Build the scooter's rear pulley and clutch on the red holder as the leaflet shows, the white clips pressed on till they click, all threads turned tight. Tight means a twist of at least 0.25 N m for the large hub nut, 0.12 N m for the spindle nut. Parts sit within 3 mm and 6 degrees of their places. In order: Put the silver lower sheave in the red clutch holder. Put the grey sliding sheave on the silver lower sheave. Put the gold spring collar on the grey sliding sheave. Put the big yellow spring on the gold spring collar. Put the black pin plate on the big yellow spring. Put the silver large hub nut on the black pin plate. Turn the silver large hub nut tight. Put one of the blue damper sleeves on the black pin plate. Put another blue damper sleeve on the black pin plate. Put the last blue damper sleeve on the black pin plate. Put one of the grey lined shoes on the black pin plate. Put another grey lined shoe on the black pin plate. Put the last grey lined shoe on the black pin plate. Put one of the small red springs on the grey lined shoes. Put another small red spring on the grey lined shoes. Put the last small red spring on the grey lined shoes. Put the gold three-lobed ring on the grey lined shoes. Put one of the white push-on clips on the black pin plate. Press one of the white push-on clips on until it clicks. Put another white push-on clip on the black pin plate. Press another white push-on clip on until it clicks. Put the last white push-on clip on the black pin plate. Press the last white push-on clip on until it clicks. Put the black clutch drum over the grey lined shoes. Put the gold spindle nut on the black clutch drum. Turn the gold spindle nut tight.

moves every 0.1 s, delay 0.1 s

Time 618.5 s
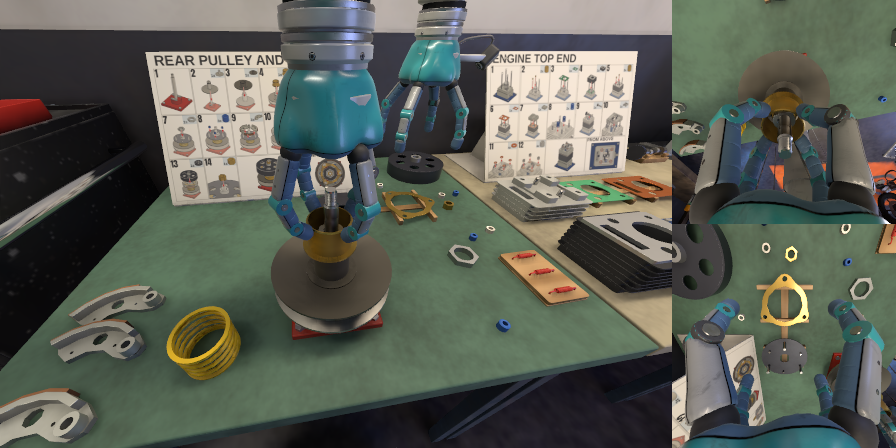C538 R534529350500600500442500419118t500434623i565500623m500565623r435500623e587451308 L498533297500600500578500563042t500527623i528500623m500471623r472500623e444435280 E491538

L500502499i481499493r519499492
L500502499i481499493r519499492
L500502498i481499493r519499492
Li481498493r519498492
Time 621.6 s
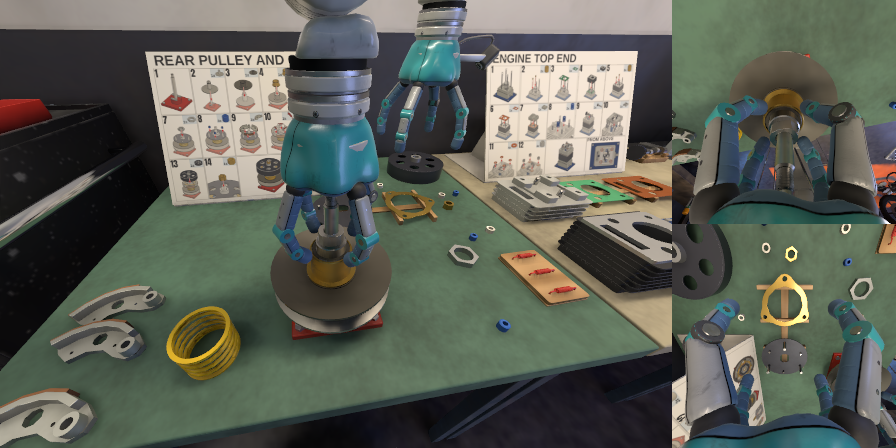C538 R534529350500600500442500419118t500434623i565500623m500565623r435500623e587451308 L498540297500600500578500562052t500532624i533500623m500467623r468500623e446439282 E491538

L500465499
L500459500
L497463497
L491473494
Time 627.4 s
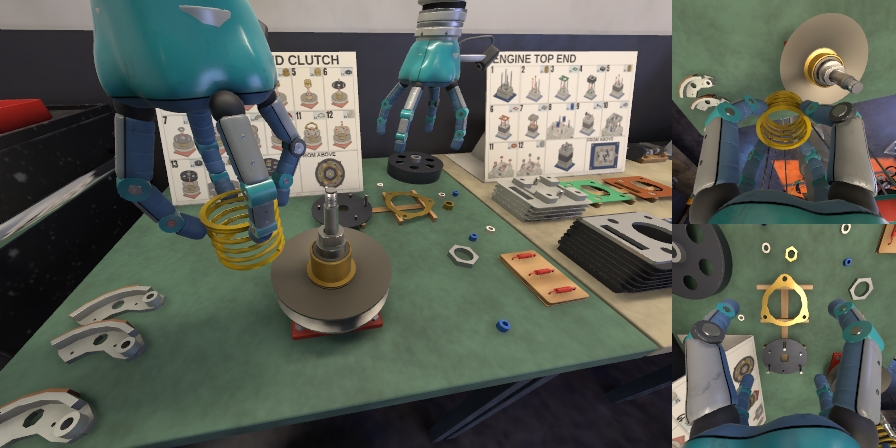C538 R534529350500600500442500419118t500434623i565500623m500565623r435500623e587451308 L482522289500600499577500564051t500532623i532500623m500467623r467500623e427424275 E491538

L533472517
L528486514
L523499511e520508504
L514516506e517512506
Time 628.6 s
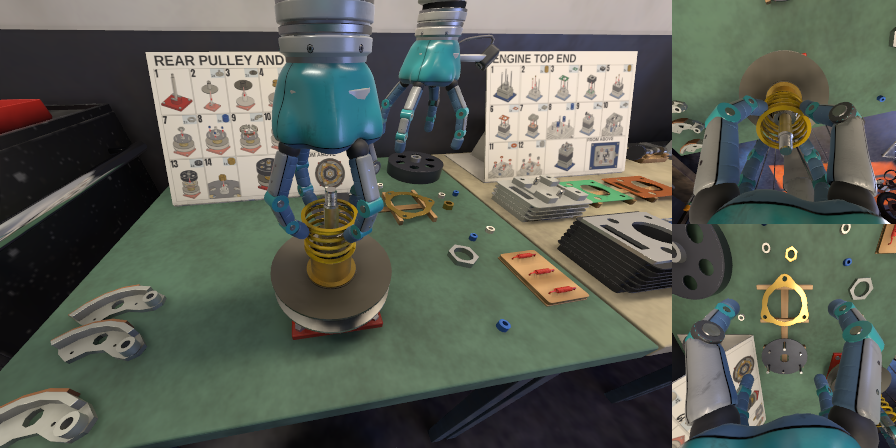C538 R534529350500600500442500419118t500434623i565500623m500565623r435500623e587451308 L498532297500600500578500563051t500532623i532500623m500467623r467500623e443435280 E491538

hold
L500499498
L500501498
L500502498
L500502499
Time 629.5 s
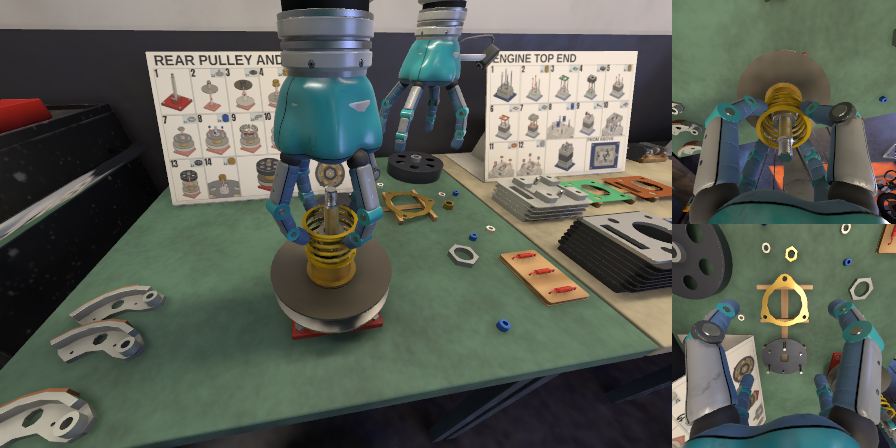C538 R534529350500600500442500419118t500434623i565500623m500565623r435500623e587451308 L498534297500600500578500563051t500532623i532500623m500467623r467500623e444436281 E491538

hold
L500499499
hold
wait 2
L500505499
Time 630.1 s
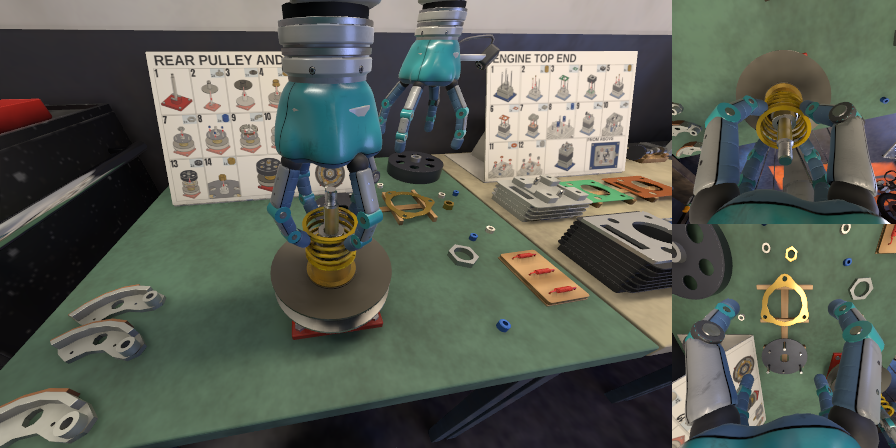C538 R534529350500600500442500419118t500434623i565500623m500565623r435500623e587451308 L498535297500600500578500563051t500532623i532500623m500467623r467500623e444436281 E491538

L500511499
L500512499
L500508499
L500506499
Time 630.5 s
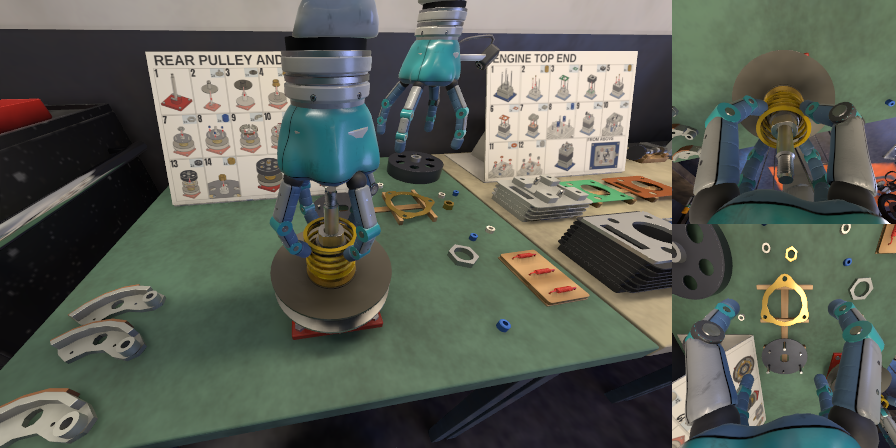C538 R534529350500600500442500419118t500434623i565500623m500565623r435500623e587451308 L498539297500600500578500563051t500532623i532500623m500467623r467500623e445439282 E491538

L500506499
hold
hold
hold
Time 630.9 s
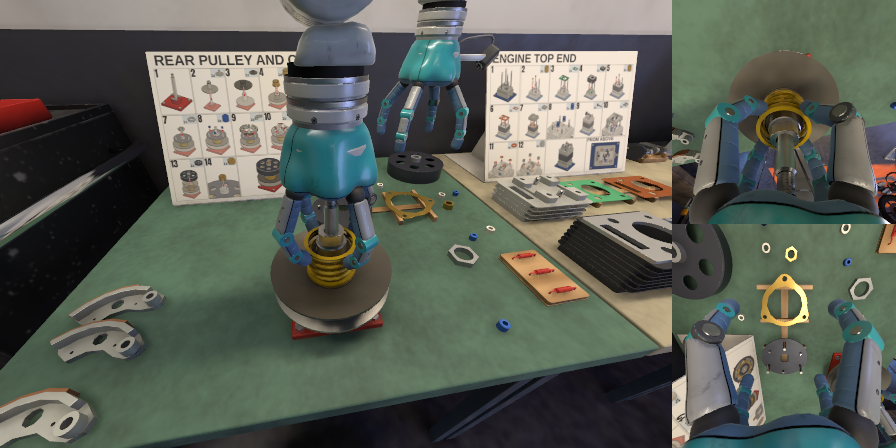C538 R534529350500600500442500419118t500434623i565500623m500565623r435500623e587451308 L498541297500600500578500563052t500532623i533500623m500466623r467500623e445440282 E491538

L500500499t500489497i485500496m500516496r515500496
Lt500496499i495500499m500505499r505500499
Lt500501500i501500500m500499500r499500500
Lt500502500i502500500m500498500r498500500
Lt500503500i503500500m500497500r497500500
Lt500504500i504500500m500497500r496500500
Li503500500m500497500r497500500
Lm500498500
L501497499
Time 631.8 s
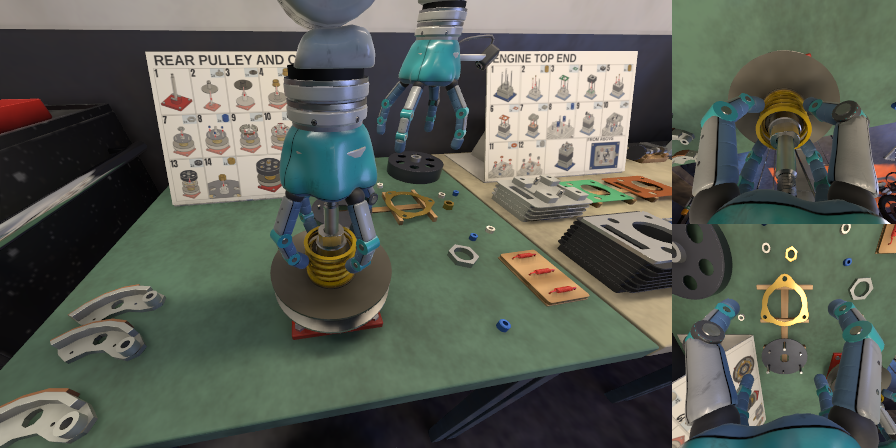C538 R534529350500600500442500419118t500434623i565500623m500565623r435500623e587451308 L498542297500600500578500563061t500537623i537500623m500463623r463500623e446440282 E491538

L501493499t500501500
L500487499
L500478499
R498499499 L500470500
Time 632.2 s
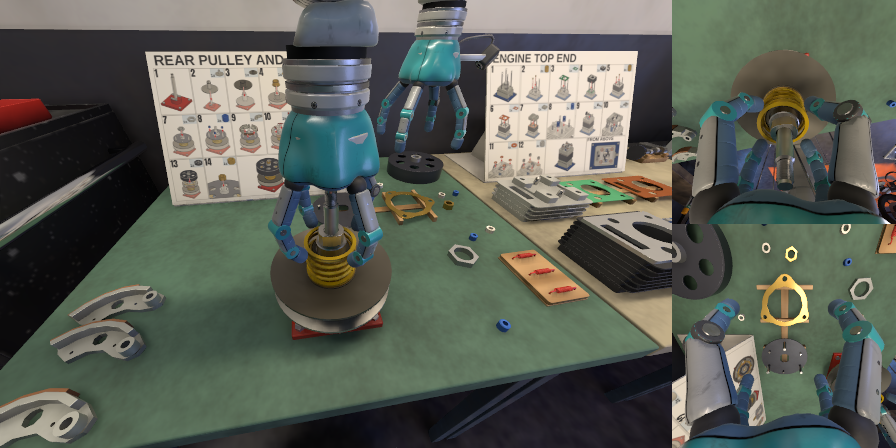C538 R534529350500600500442500419118t500434623i565500623m500565623r435500623e587451308 L498538297500600500578500563062t500538623i537500623m500462623r462500623e445439282 E491538

R490502498 L500463500
R479506496 L498461499500501500500
R466510493 L493468495500503500500
R456514492 L486479491500505500500
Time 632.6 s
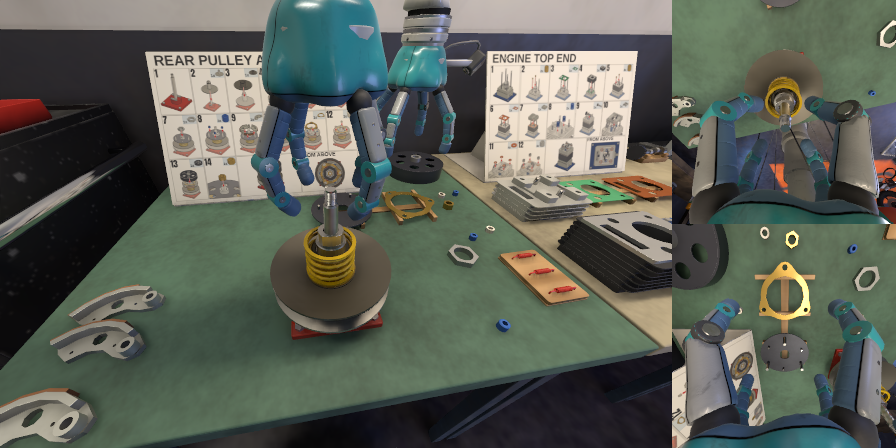C538 R527531349501600500442500419118t500434623i565500623m500565623r435500623e583452309 L497523297500600500579499562062t500538623i537500623m500462623r462500623e440431279 E491538

R453515492 L475494484499508500500
R454515492 L465507478499512500500e473491495
R462516493 L459517475500516500500
R473518494 L458523474500519500500
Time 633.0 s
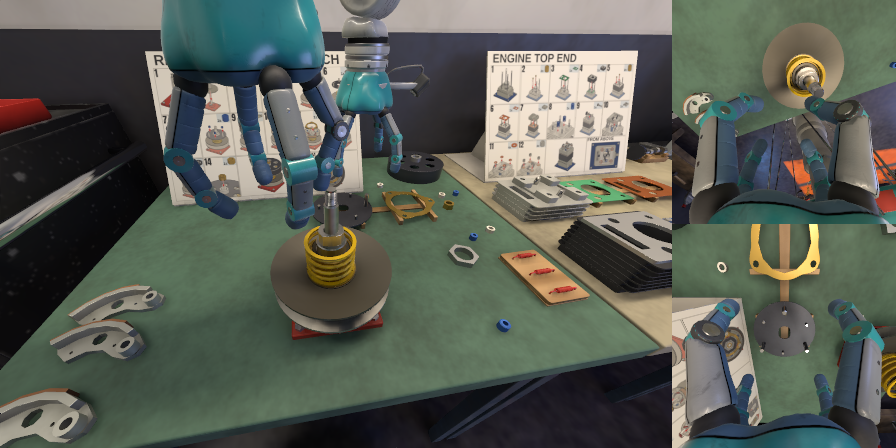C538 R508538346501600500442500418118t500434623i565500623m500565623r435500623e567458311 L485522289500600500587500549062t500538623i537500623m500462623r462500623e431425276 E491538

R486524497 L459527474500521500500
R494530499 L460529475500521500500
R498528499 L460529475500521500500
R500520499 L460529475500521500500
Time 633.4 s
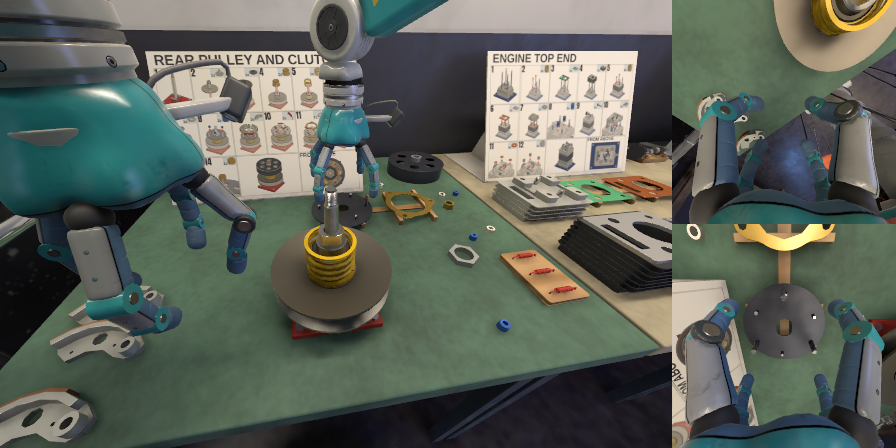C538 R502550345501600500442500419118t500434623i565500623m500566623r435500623e558466310 L467535279500600500598500520062t500538623i537500623m500462623r462500623e420427276 E491538

R501510499 L460529475500521500500
L461528476499519500500e479520503
R500499499 L464526477499516500500e470528501
L469523480500512500500e457536497
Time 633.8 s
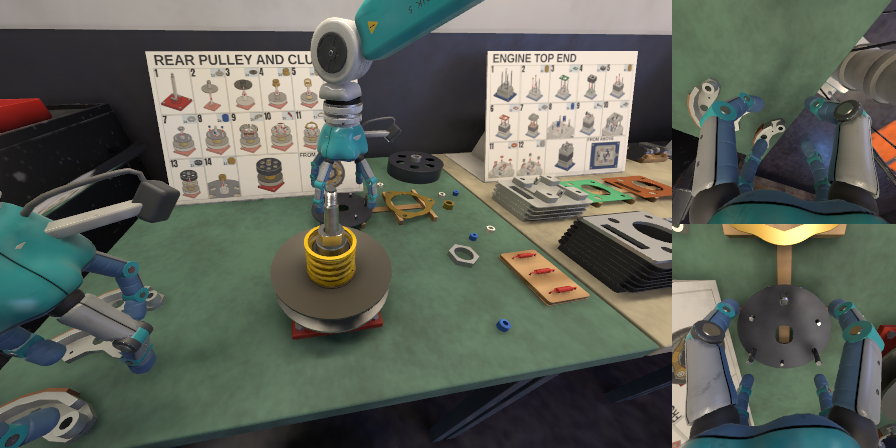C538 R502554345501600500442500419118t500434623i565500623m500566623r435500623e557470310 L450548268500600499600500490062t500538623i537500623m500462623r462500623e411434277 E491538

L477517485501508500500e461533494
L484511489501505500500e471523493
L492505494e484513495
Le495506498
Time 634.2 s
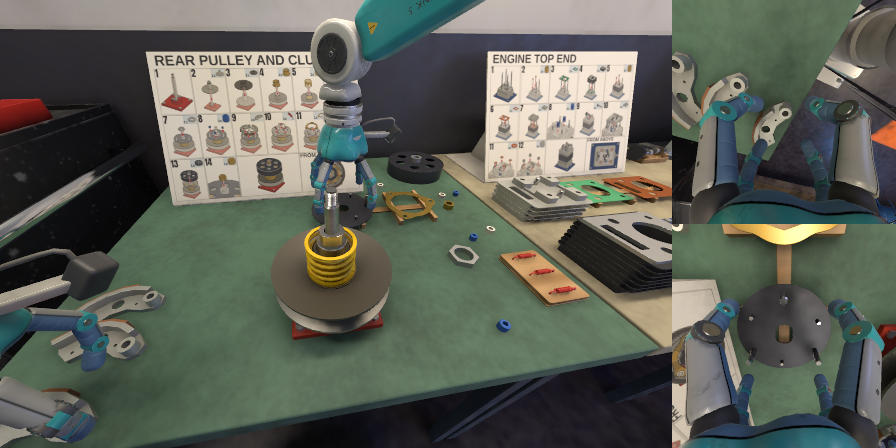C538 R502554345501600500442500419118t500434623i565500623m500566623r435500623e557470310 L441556262500600499598500480062t500538623i538500623m500462623r462500623e395447274 E491538

L500499500
hold
R500500499
R501507499500500501500
R502515499
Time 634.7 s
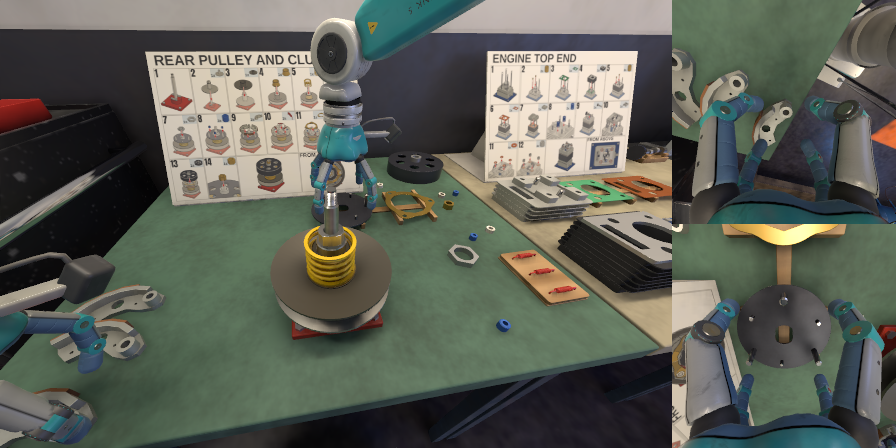C538 R502555345500600500442500419118t500434623i565500623m500566623r435500623e557470310 L441556262500600500598500480062t500538623i538500623m500462623r462500623e393448274 E491538

R501516500
R500512499
R500508499
R500506499
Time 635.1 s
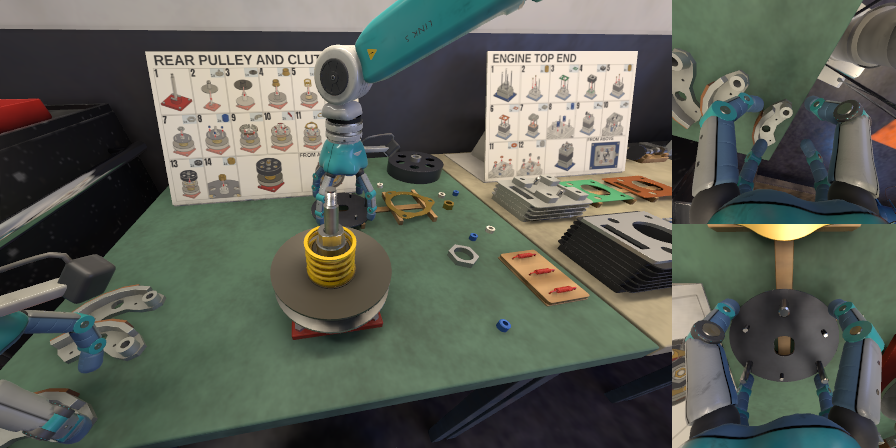C538 R502561345500600500442500419118t500434623i566500623m500566623r434500623e556475310 L441556262500600500598500480062t500538623i538500623m500462623r462500623e393448274 E491538

R500505499
hold
Rt500503501
Ri497500501m500498501r502500501
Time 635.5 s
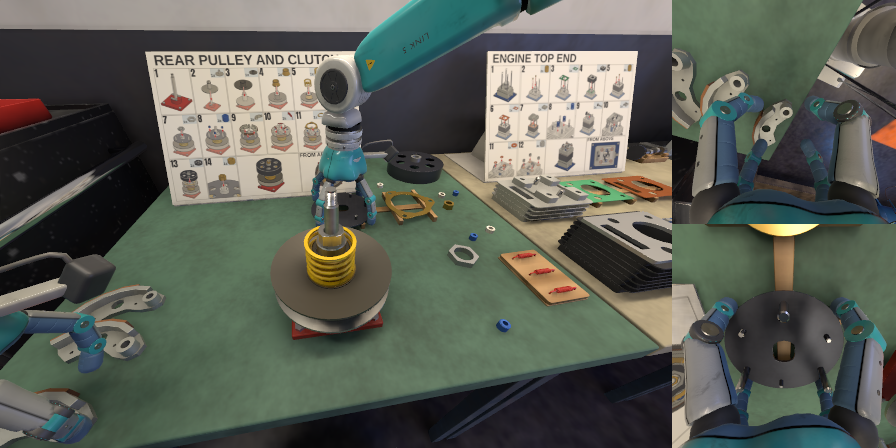C538 R502563345500600500442500419122t500432623i568500622m500567623r433500623e556476309 L441556262500600500598500480062t500538623i538500623m500462623r462500623e394448274 E491538

Rt500506501i494500502m500495502r505500502
Rt500510502i486500503m500486503r514500503
Rt500515502i478500503m500478503r522500503
Rt500517502i476500503m500474503r525500503
Ri476500503m500475503
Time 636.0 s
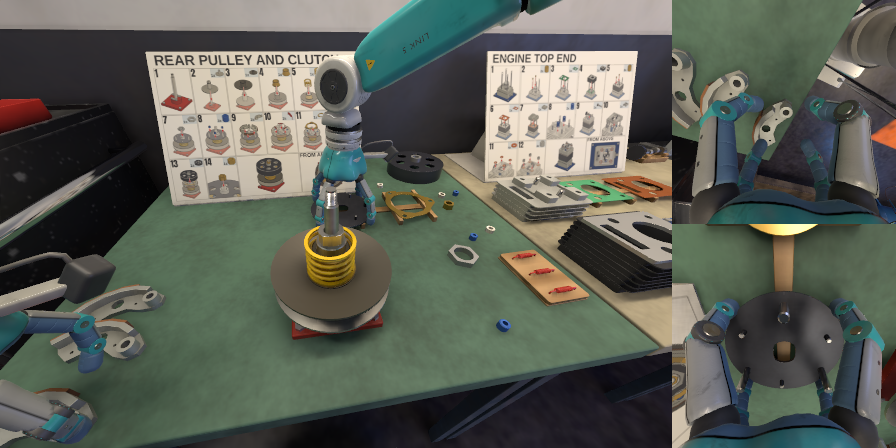C538 R502563345500600500442500419119t500434623i566500623m500566623r434500623e556476310 L441556262500600500598500480062t500538623i538500623m500462623r462500623e393448274 E491538

hold
hold
R500493499 Lt500491500i492500500m500508500r508500500
R500486499 Lt500488500i488500500m500512500r512500500
R500475500 Lt500488500i488500500m500512500r512500500
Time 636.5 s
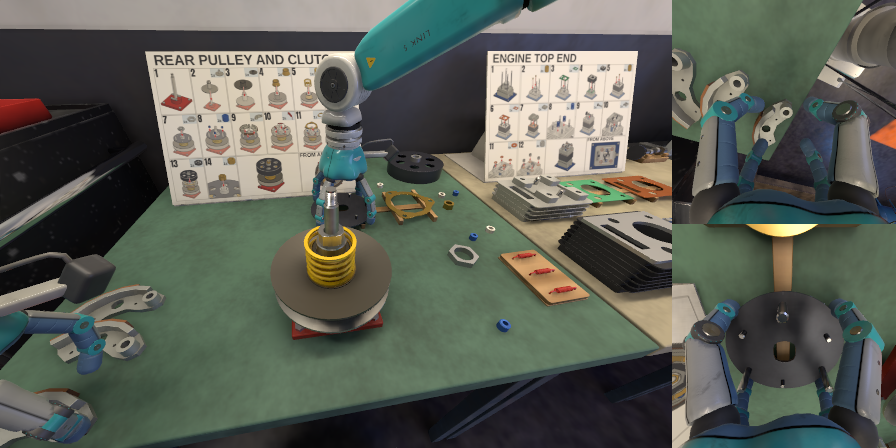C538 R502562345500600500442500419118t500435623i566500623m500566623r435500623e556476309 L441556262500600500598500480055t500534623i535500623m500465623r465500623e393448274 E491538

R500465499 Lt500488500i488500500m500512500r512500500
R500459498 Lt500497499i497500499m500504499r504500499
R500457495499501500500 Lt500492497i490500496m500510496r510500496
R498458484i476501503m500476503r523501503 Lt500499500i498500500m500502500r502500500
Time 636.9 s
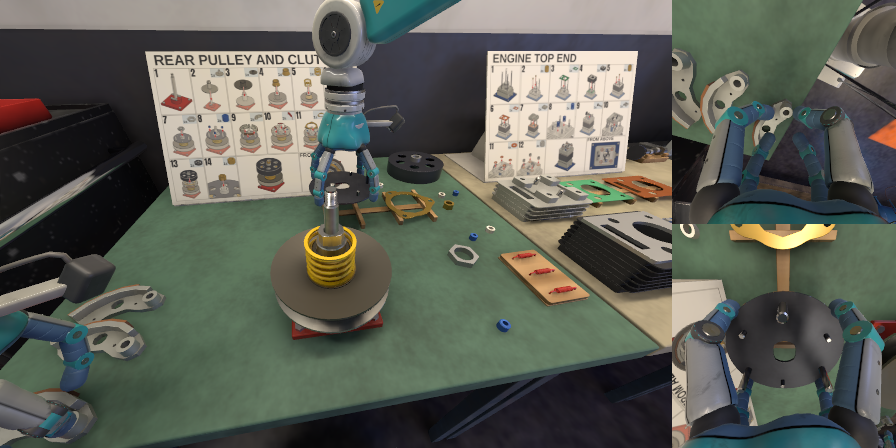C538 R502548344500600500442500419118t500435623i566500623m500566623r435500623e559467310 L441556262500600500598500480033t500523623i523500623m500476623r477500623e394448274 E491538

R497459472 Lt500494498i493500498m500507498r507500498
R497461463i476501503r523501503 Lt500492497i489500496m500511496r511500496
R497465459500501500500i477501503r523501503e509467495 Lt500501501i502500501m500499501r499500501
R496468457i477501503r523501503e505467493 Lt500498500i497500499m500503499r503500499
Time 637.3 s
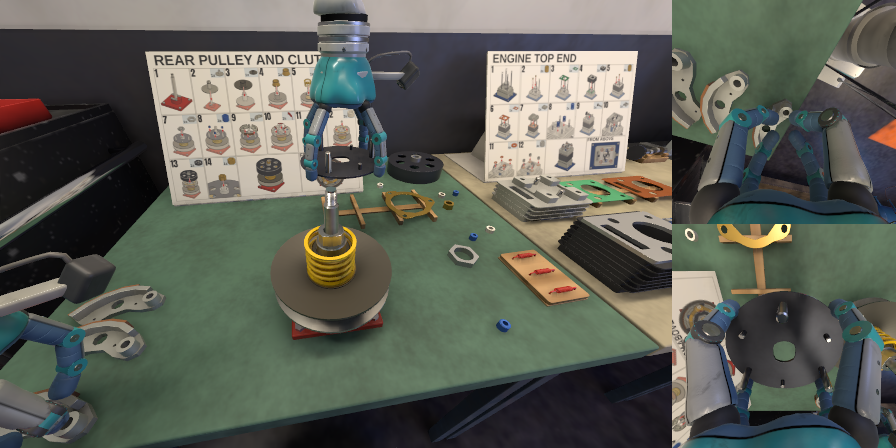C538 R501531332500600500441500419118t500435623i566500623m500566623r435500623e564453310 L441556262500600500598500480016t500515620i515500620m500485620r485500620e393448274 E491538

R495470456i476501503r523501503e503472493 Lt500505502i506500503m500494503r494500503
R495474453i476502503r523502502e501477493 Lt500498499i496500499m500504499r504500499
R495478452499501500500i476502503r523502502e498478492 Lt500493497i489500496m500511496r511500496
R496483454i477502503r523502502e496482493 Lt500489495i484500492m500516492r516500492
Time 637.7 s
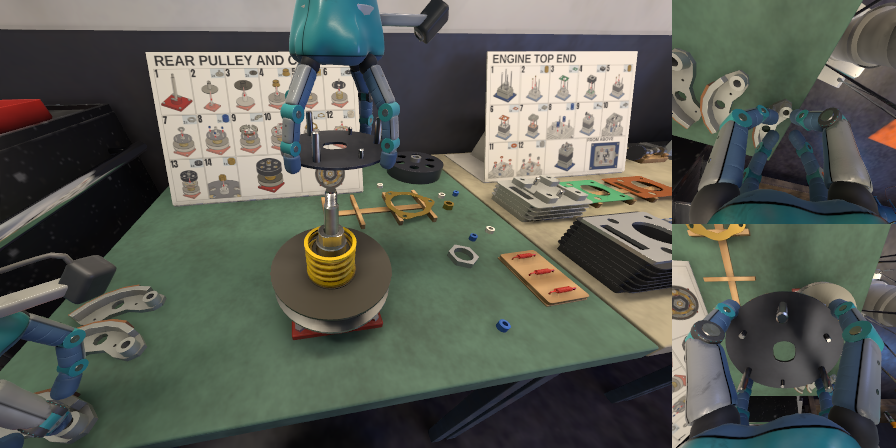C538 R499520312500600500441500420118t500435623i566500623m500566623r435500623e566440307 L441556262500600500598500480019t500517621i516500621m500484621r484500621e393448274 E491538

R496489460i477502503r523502503 Lt500504502i506500503m500494503r494500503
R497499470i476502503r522502503
R498508480i476502503r522502503
R499512489i477502503r523502503
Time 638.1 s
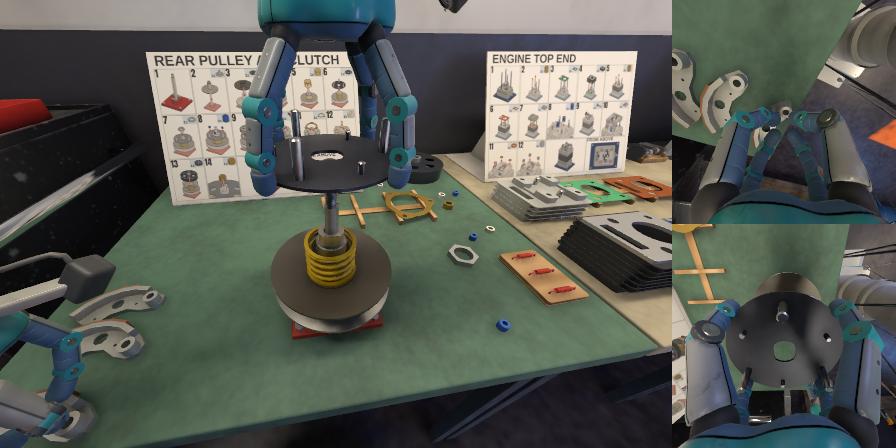C538 R498518297500600500440500420118t500435623i566500623m500566623r435500623e564434305 L441556263500600500598500480020t500518622i516500622m500484622r484500622e393448274 E491538

R500512496i477502503r523502503
R500506499i477502503r523502503
Ri476502503r523502502
R500498499i477502503r523502502
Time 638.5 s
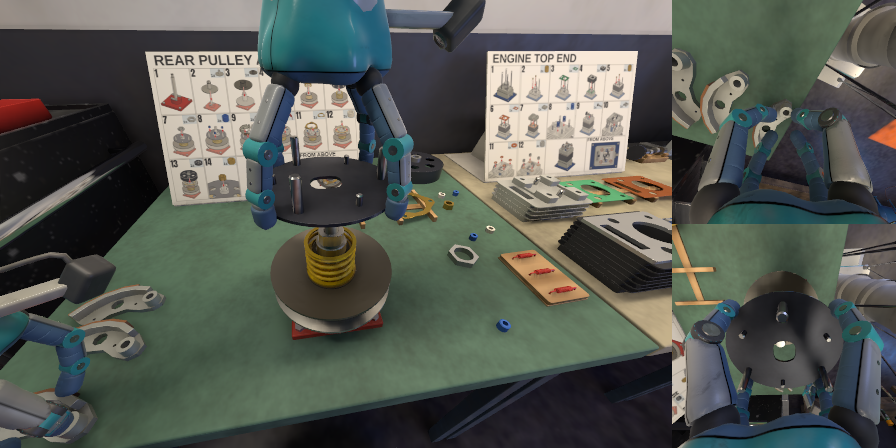C538 R498522296500600499440499420118t500435623i566500623m500566623r435500623e562437305 L441556262500600500598500480025t500519623i520500623m500480623r481500623e393448274 E491538

Ri477503503r523503502
Ri477503503r522503503
Ri476503503r522503503
Ri476503503r522503503
Ri477503503r523503503 L500499499
Ri477503503r523503503
Ri477503503r523503503
Ri477503502r523503502
Ri477503502r523503502
R501501501501501500500i477503502r522503502
R503508503501503499500i477503503r522503503
R503516502i477504503r522504503
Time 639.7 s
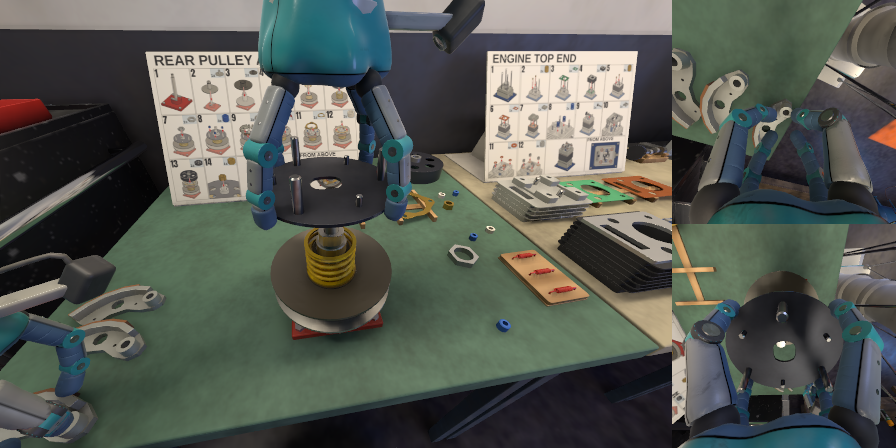C538 R498523296500600500439500420118t500435623i566500623m500566623r435500623e562437305 L441556262500600500598500480025t500519623i520500623m500480623r481500623e393449274 E491538

R502523501501501500500i477504503r522504503 L500499500
R501524499i477504503r522504503
R500518499i477504503r522504503
R500510499i477504503r522504503
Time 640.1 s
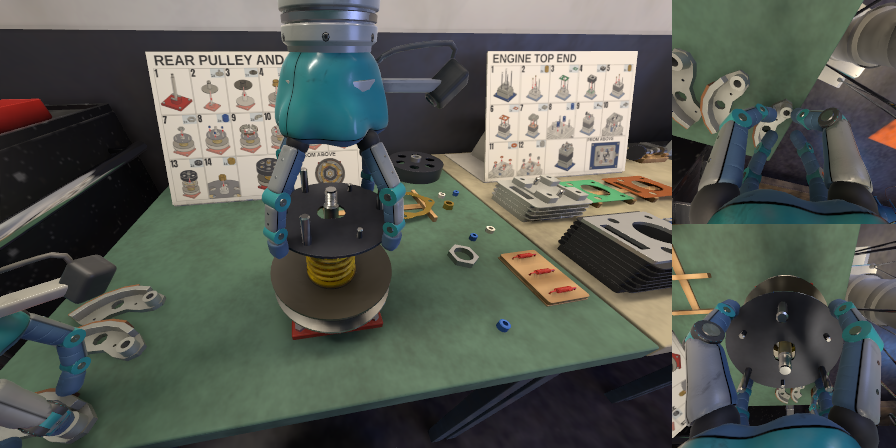C538 R499533297500600501438501422118t500435623i566500623m500566623r435500623e560442307 L441556263500600500598500480025t500519623i520500623m500480623r481500623e393449274 E491538

Ri477504503r522504503
Ri477504503r522504503
Ri477504502r523504502
Ri477504502r523504502
Ri477504502r522504502
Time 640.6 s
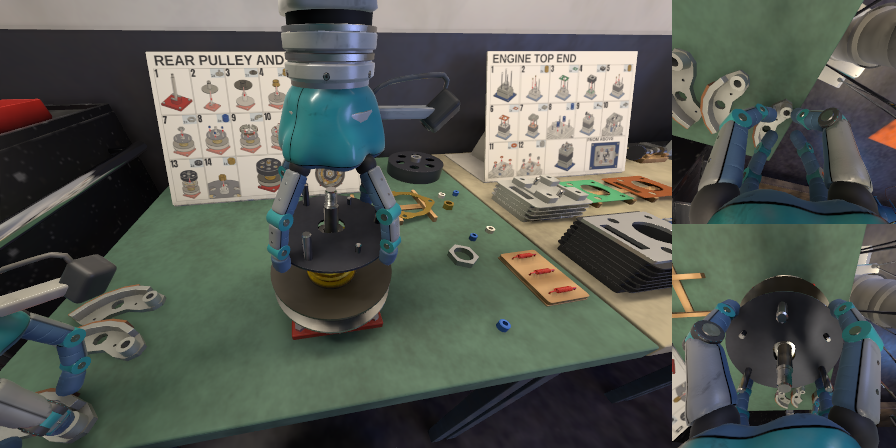C538 R499536297500600501438501422118t500435623i566500623m500566623r435500623e559444307 L441556263500600500598500480025t500519623i520500623m500480623r481500623e393449274 E491538

R500498499500499500500i477504503m500475503r522504503
Ri477504503r522504503
R500500498i477504503m500476503r522504503
R500501498i477504503r522504503
R500503499i477504503r522504503
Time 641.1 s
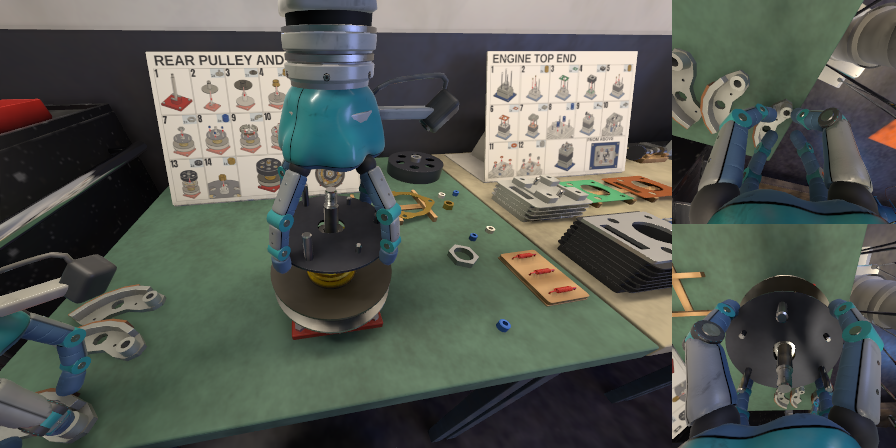C538 R499536297500600501438501421118t500435623i566500623m500566623r435500623e559444307 L441556263500600500598500480025t500519623i520500623m500480623r481500623e393449274 E491538

R500503499i477504503r522504503
R500503499i477504503r522504503
R500503499i477504502r522504502
R500503499t500515502i477504502r523504502
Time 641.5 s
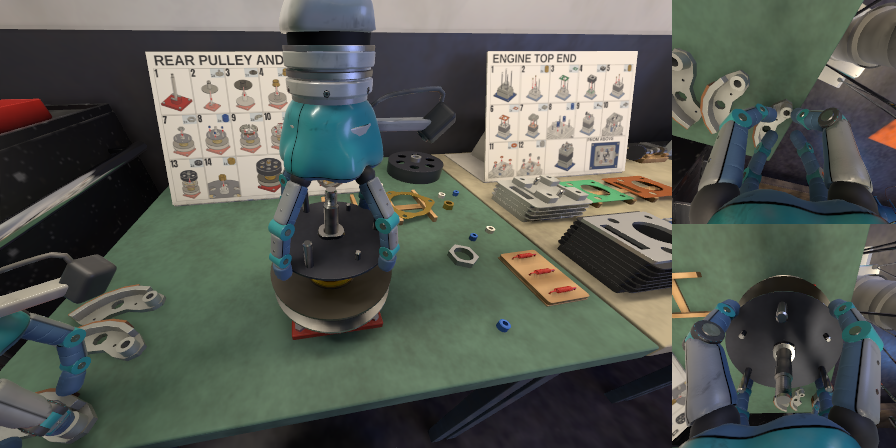C538 R499538297500600501438501421118t500435623i566500623m500566623r434500623e558446308 L441556263500600500598500480025t500519623i520500623m500480623r481500623e393449274 E491538

R500502499500497500500i477504503r523504503
R500500499500492500500i477504503m500475503r522504503
R500498499500492500500i477504503r522504503
R501498499500496500500i477504503r523504503
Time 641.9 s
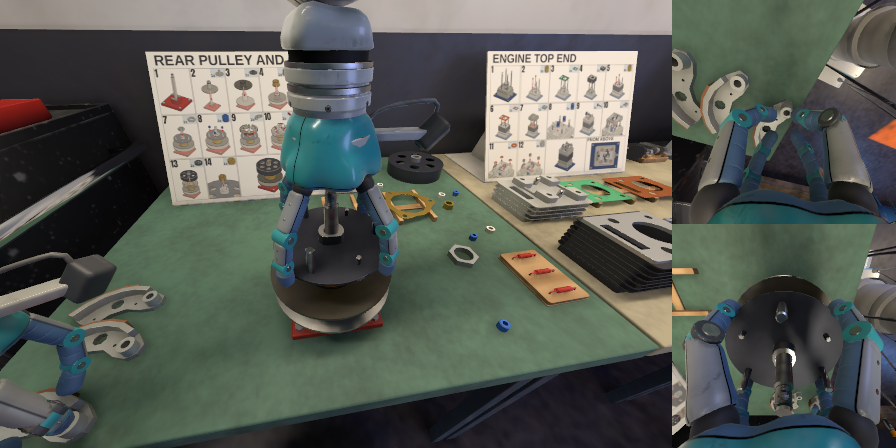C538 R499540297500600501443501418118t500435623i566500623m500566623r434500623e558447308 L441556263500600500598500480025t500519623i520500623m500480623r481500623e393449274 E491538

Ri478504502m500476502r523504502
Ri478505502r523505502
R500498499i478505503r523505503
R500499499t500508501i489502502m500488502r511502502
Rt500501500i500500501m500500501r499500500
Rt500499500i501500500m500502500r498500500 L500499499
Rt500497500i502500500m500503500r497500500
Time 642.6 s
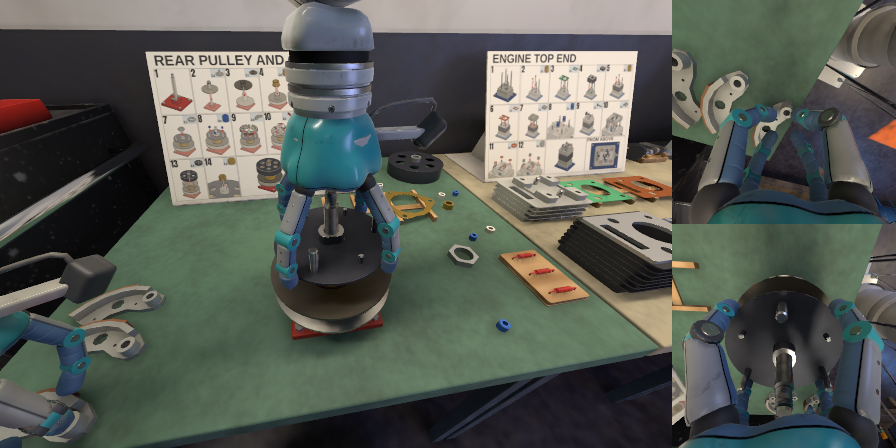C538 R499540297500600500446501416120t500434623i567500623m500567623r433500623e558447308 L440556263500600500598500480025t500519623i520500623m500480623r481500623e393449274 E491538

Rt500496500i503500500m500503500r497500500
Rt500494500i505500500m500504500r496500500
Rt500496500
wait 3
R500496499
R500491499
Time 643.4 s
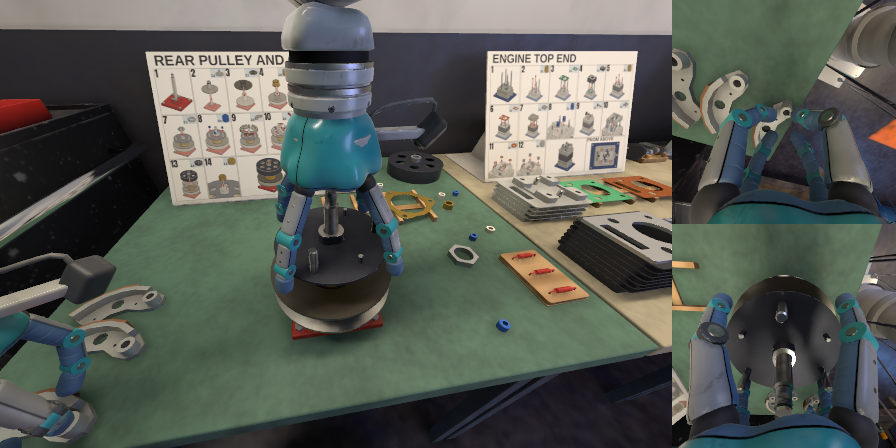C538 R499540297500600500446501416126t500427623i573500623m500573623r427500623e558447308 L440556263500600500598500480025t500519623i520500623m500480623r481500623e393449274 E491538

R500486500
R500483500
R501478499
R500472499
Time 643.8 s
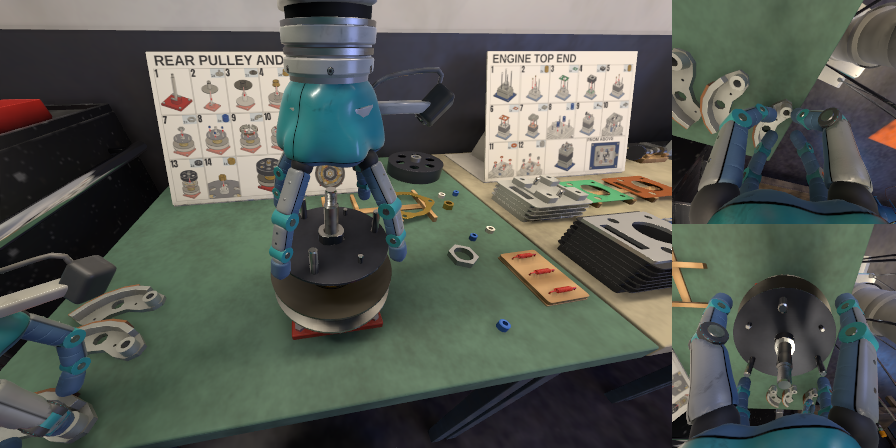C538 R499534297500600501446501416126t500427623i573500623m500573623r428500623e559444307 L440556263500600500598500480025t500519623i520500623m500480623r481500623e393449274 E491538

R500472499
R500477499e504485495
R500484499
hold
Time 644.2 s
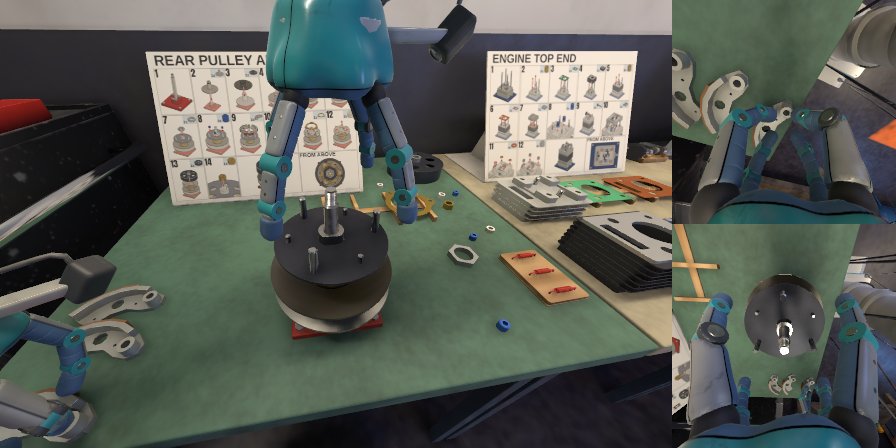C538 R499524297500600501446501416126t500427623i573500623m500573623r428500623e562437306 L440556263500600500598500480025t500519623i520500623m500480623r481500623e393449274 E491538

hold
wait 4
R500499500
hold
hold
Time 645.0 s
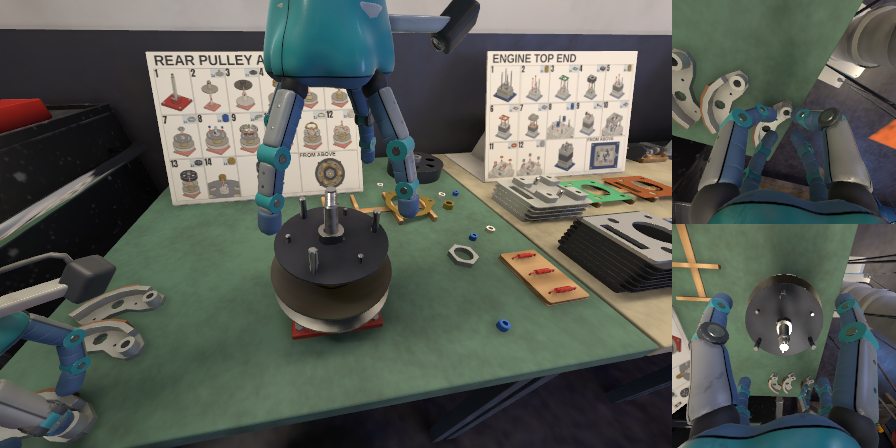C538 R499523297500600501446501416126t500427623i573500623m500573623r428500623e562436305 L440556263500600500598500480025t500519623i520500623m500480623r481500623e393449274 E491538

hold
R510497502500494500500t500509500i491500500m500491500r509500500
R521496506500488500500t500513500i488500500m500487500r513500500
R533497510500478500500t500512500i489500500m500488500r512500500
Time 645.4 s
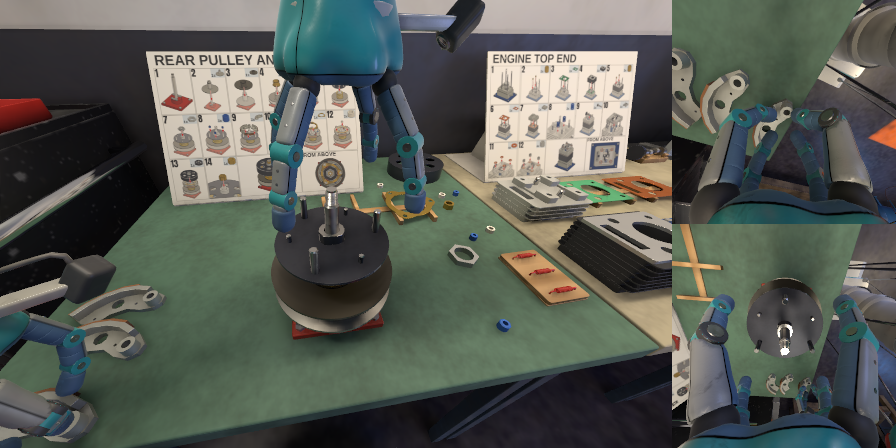C538 R501523298500600501451501413123t500432623i568500624m500568624r432500623e564436305 L441556263500600500598500480025t500519623i520500623m500480623r481500623e394449274 E491538

R541498513500469500500t500509500i490500500m500489500r511500500
R543501514500464500500t500506500i489500500m500488500r512500500
R541505513500462500500t500505500i489500500m500488500r512500500
R537510511500461500500t500505500i489500500m500489500r512500500e535509495
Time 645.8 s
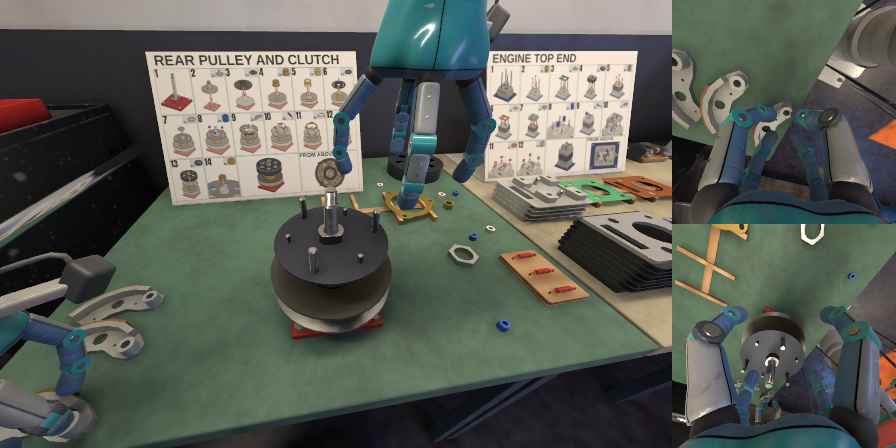C538 R518523304500600500495500400096t500444623i555500624m500553623r447500623e581438305 L440556263500600500598500480025t500519623i520500623m500480623r481500623e393449274 E491538

R533515510500460500500t500506500i489500500m500488500r512500500e529510495
R529519509501460500500t500508500i489500500m500488500r512500500
R526523508501461500500t500509500i489500500m500488500r512500500
R524526507500461500500t500509500i489500500m500495500r505500500
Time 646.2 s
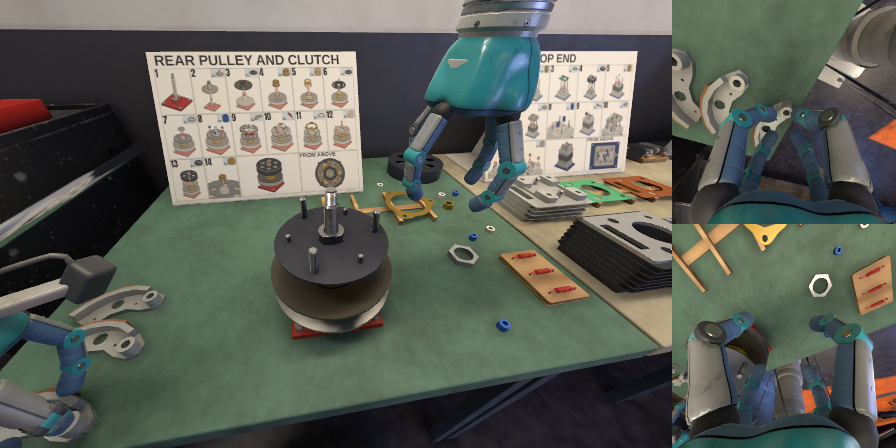C538 R532531308500600500552500414075t500451623i542500624m500540623r460500623e595443303 L440556263500600500598500480025t500519623i520500623m500480623r481500623e393449274 E491538

R523529507500461499500t500508500i495500500m500495500r505500500
R523531507501461499500t500512500i495500500m500497500e511516499
R524533508501462500500t500502500i495500499m500494499r506500499e512515498
R524532507501466500500t500506499i487500497m500487497r512500497e511516498
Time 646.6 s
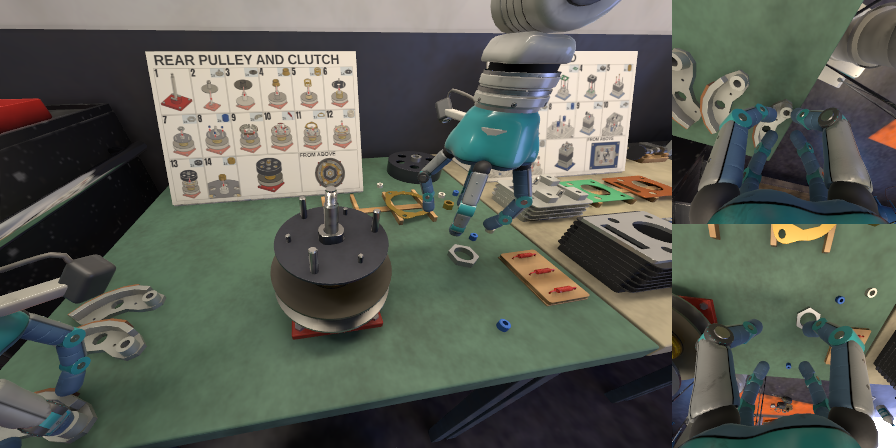C538 R542544312500600500590500457058t500463623i535500624m500534623r466500623e602451303 L440556263500600500598500480025t500519623i520500623m500480623r481500623e393448274 E491538

R522530506500471500500t500502500i498500500m500498500r501500500e510516498
R518524505500479500500t500508499i494500499m500494499r506500499e506512499
R513517504500487500500t500502500i505500501m500506501r495500501e505508499
R506507502501494500500t500501500
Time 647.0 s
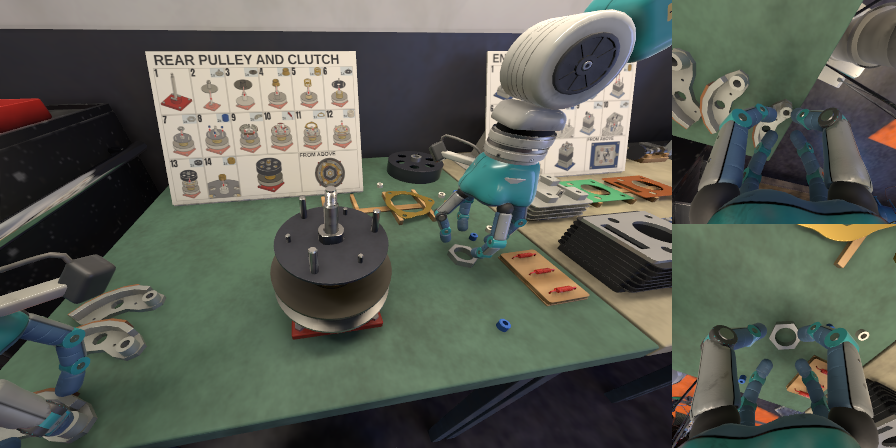C538 R551557315500600500600500494046t500468623i528500623m500527622r472500622e605458302 L440556263500600500598500480025t500519623i520500623m500480623r481500623e393449274 E491538

Rr495500501
hold
hold
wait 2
R498507498499499500500
